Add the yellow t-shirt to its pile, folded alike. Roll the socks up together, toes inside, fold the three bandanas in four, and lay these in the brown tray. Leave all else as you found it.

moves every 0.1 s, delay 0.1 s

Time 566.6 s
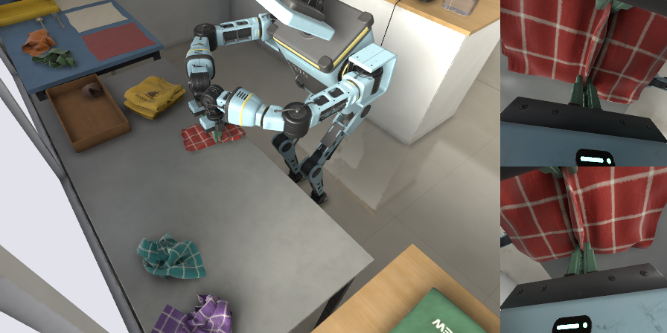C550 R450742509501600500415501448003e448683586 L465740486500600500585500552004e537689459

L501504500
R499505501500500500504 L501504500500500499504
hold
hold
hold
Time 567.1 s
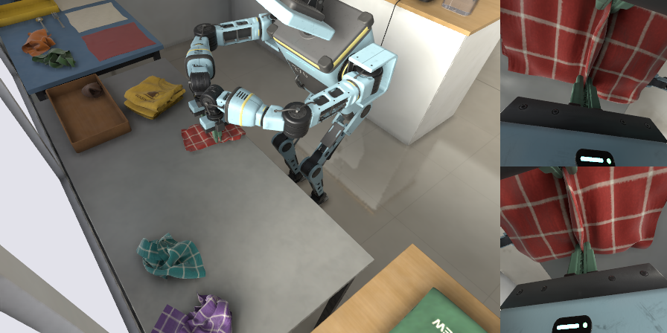C550 R450742509501600499415500448003e448684586 L465740486500600500585500552004e537689459

hold
R499502501 L500502499
R499499501 L500498499
R499492501501499500500 L500491500500499500500
R500483501501499501500 L500484500
R500476500501499501500 L501477499500499500500
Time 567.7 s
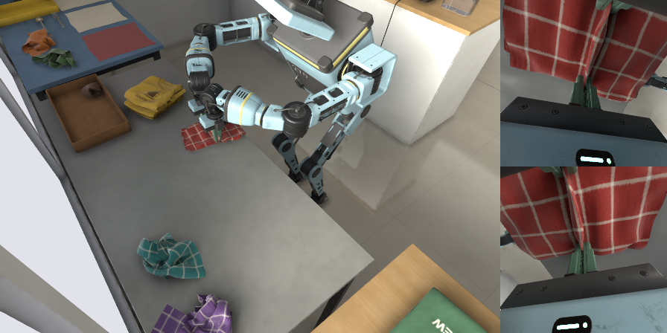C550 R450739509501600500415501447003e448683586 L465737486500600500585500553004e537688459

R500472500501499501500 L500473499500499500500
R499470499500498501500 L499470498499498501500
R498469498499498502500 L499469497498498502500
R498469495499499503500e502481498 L498469495498499503500
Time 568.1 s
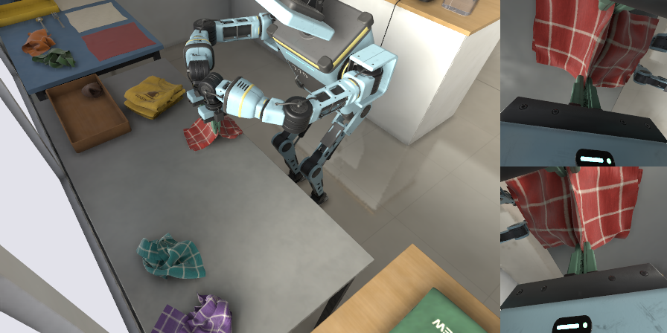C550 R450727509499600500416499445003e448678585 L464725486499600500584501555004e537683459

R497469493498499504500 L497469493498499503500
R495470490498499504500 L497469491498498503500
R494471489498498504500 L496470490497498503500e502481500
R494472488498498504500 L495472489497499504500e503480499
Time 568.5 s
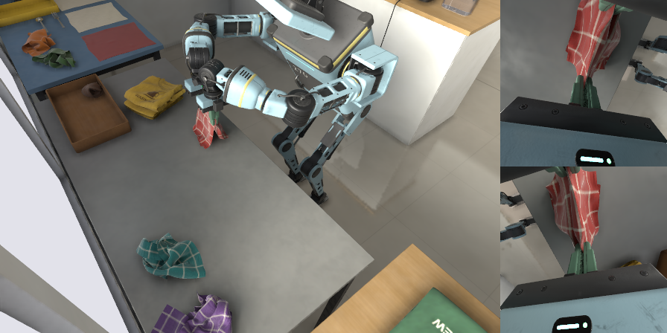C550 R448714505494600497418493444003e449670583 L463712482494600496582507556004e537676458

R494474487497499505500 L495474488496499505500
R493476486495499507500 L494476486495499507500
R491476484494499508500 L492476484495499508500
R490477481494499508500 L490476482494499508500
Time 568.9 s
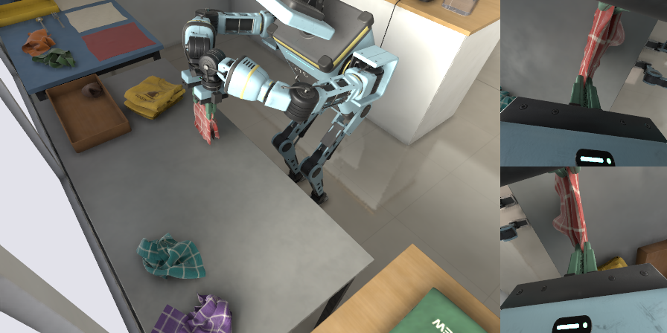C550 R445702499486599491420483443003e452664580 L461701477486598490581517557004e538668457

R489478479494499508500 L489478480494499508500
R488478477494499508500 L489478478494499508500
R488479476495499509500 L488479476494499508500
R487480474495499509500e511489484 L487480475494499508500
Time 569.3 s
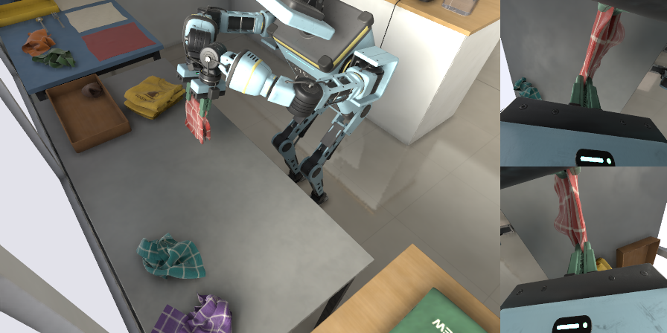C550 R440692490475595482423469444003e455659575 L456691468475595481577531556004e540663456

R487483474494499508500e510491485 L487483475495499508500
R488485477495499506500e510493487 L488486477495499507500
R490489481496499505500 L490489481496500506500
R493493487497499504500 L493493488497500504500
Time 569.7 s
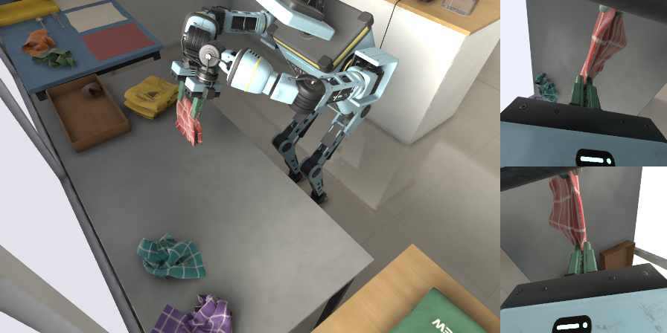C550 R435686479465590475428457446003e459655568 L451684458466590474572543554004e541660456

R496495492498500503500 L496495493
R498498497 L498498497499500501500
hold
hold
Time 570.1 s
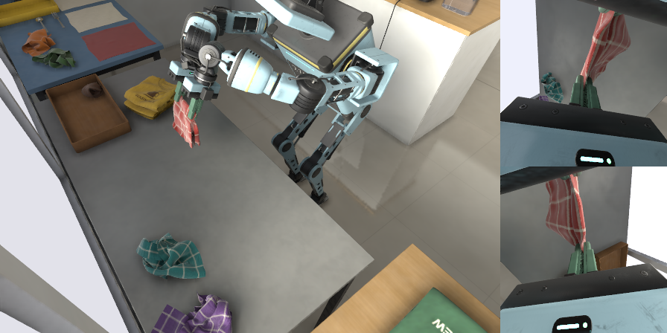C550 R434684476462589473429454447003e461655565 L450682455463588472571547553004e542659456

hold
R500500500
hold
hold
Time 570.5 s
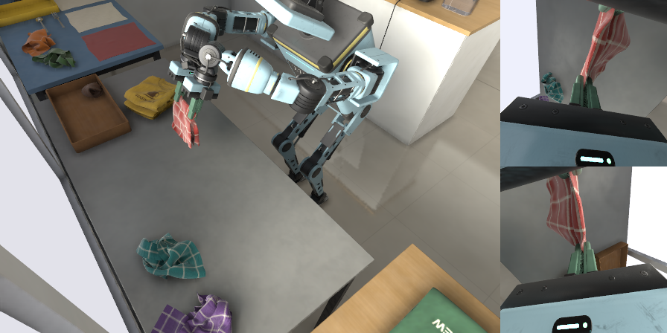C550 R433684476462589473429454447003e461655565 L450682455463588472571547553004e542659456

hold
hold
hold
hold
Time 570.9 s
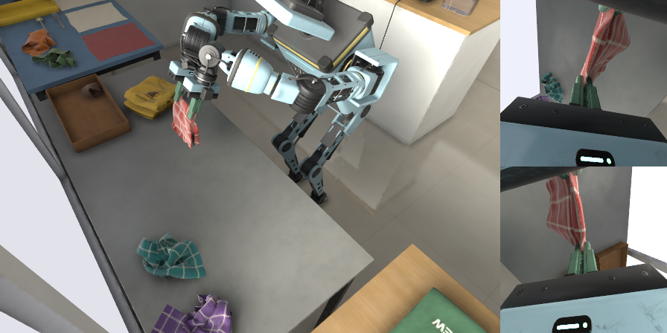C550 R433684476462589473429454447003e461655565 L450682455463588472571547553004e542659456

hold
hold
hold
hold
hold
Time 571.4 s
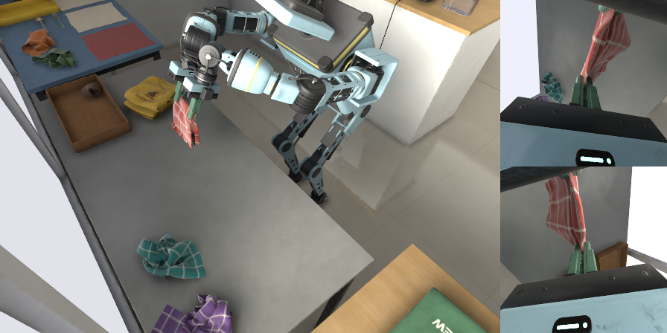C550 R433684476462589473429454447003e461655565 L450682455463588472571547553004e542659456

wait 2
B500499500
B501497500
B503494500
B504491500
B505488500
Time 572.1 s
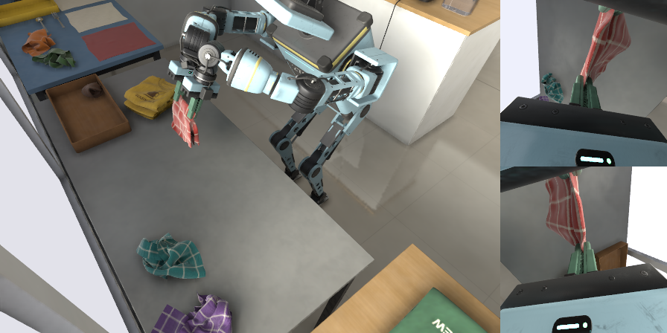C550 R433684477462589473429454447003e460655566 L449682455463588472571547553004e540659457

B506485500
B508483500
B509481500
B509478500
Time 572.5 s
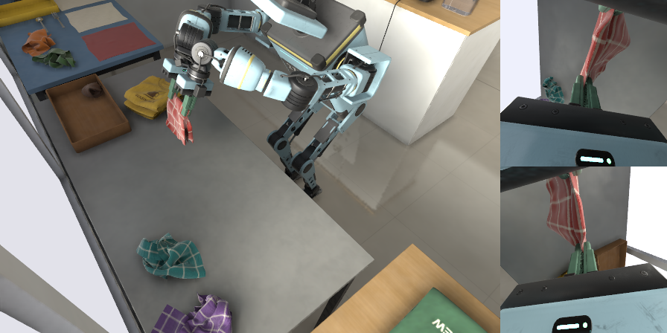C550 R427684481462589473429454447003e454655569 L443682459463588472571547553004e535659460

B510476500
B511474500
B512472500
B513470500
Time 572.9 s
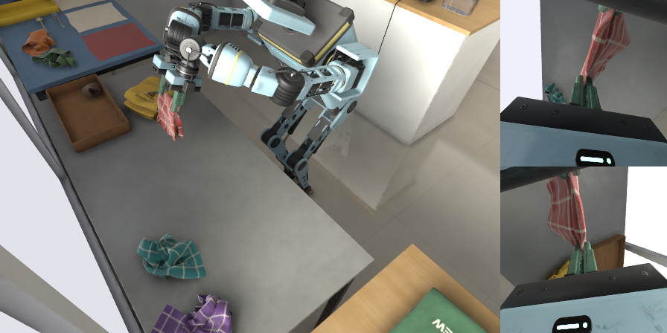C550 R417684486462589473429454447003e445655575 L433682464463588472571547553004e525659466

B514468500
B515466500
B515465500
B515464500
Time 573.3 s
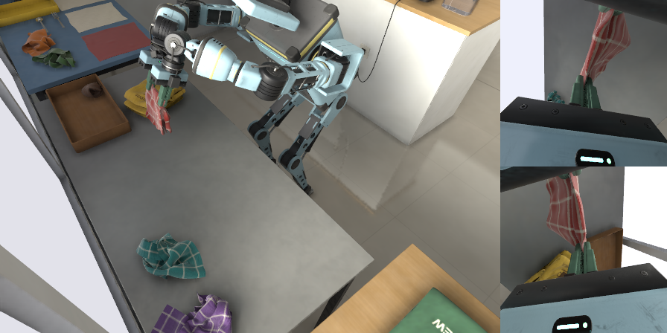C550 R404684493462589473429454447003e432655582 L420682472463588472571547553004e512659473

B516463500
B517461500
B517461500
B517460500
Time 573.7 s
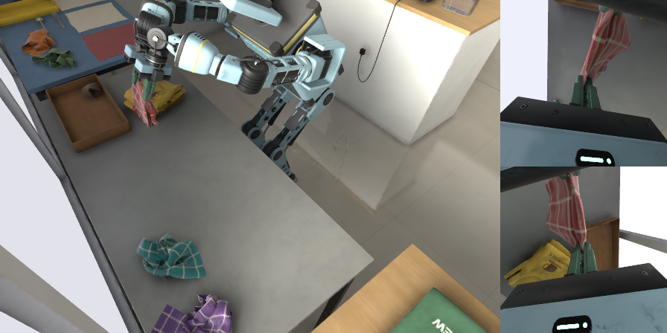C550 R389684502462589473429454447003e416655591 L405682480463588472571547553004e497659482

B517460500
B517460500
B517461500
B517461500
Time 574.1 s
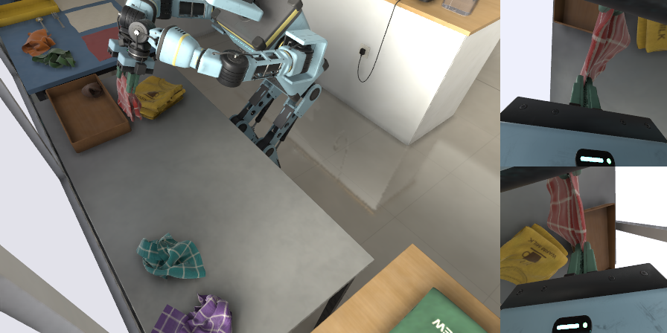C550 R372684512462589473429454447003e400655600 L388682490463588472571547553004e480659491

L500500500 B517461500
B517461500
B516462500
B515464500
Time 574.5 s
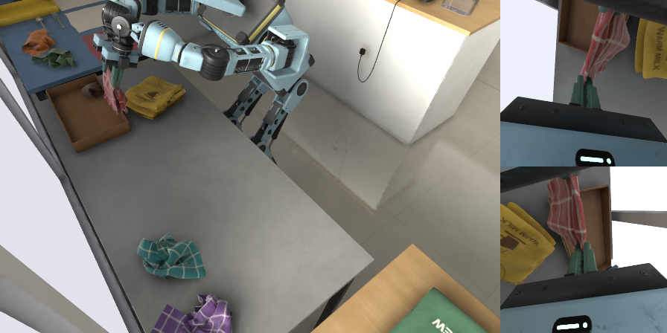C550 R356684521462589473429454447003e384655610 L372682499463588472571547553004e464659500

B515465500
B515466500
B514468500
B513469500
